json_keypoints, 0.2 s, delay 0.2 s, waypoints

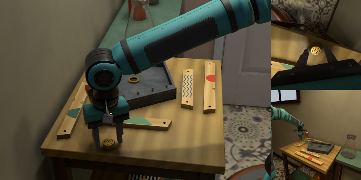R 505 373 21, 0 0 -100, 61 79 0, 52. Camera 24 991 679, 45 -71 -54, -85 -52 -2
{"arm": {"points": [504.8, 373.7, 140.5, 483.0, 344.8, 20.6, 526.6, 401.8, 20.5]}}

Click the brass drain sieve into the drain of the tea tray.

{"arm": {"points": [504.9, 373.8, 140.8, 497.0, 363.1, 20.9, 512.8, 383.8, 20.8]}}
